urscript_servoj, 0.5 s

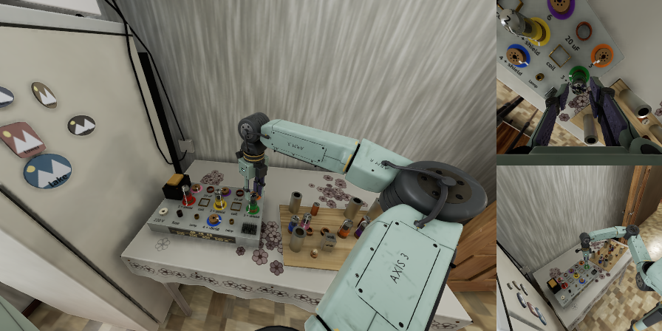R joints 32 110 -81 108 -68 92 16, 636 193 146, 0 0 -100, 88 -47 0, 36. Torso joints 571. Base. Head 24 35. Camera 236 35 567, 75 33 -58, 40 -91 0
servoj([0.5651, 1.9173, -1.4139, 1.8903, -1.1929, 1.6065, 0.2754])
rq_move(178)
set_torso([0.571])
set_base([0.000, 0.000, 0.0000])
set_head([0.4155, 0.6154])

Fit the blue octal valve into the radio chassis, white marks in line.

servoj([0.6201, 1.9257, -1.3140, 1.8730, -1.1535, 1.6971, 0.0184])
rq_move(168)
set_base([0.000, 0.000, 0.0004])
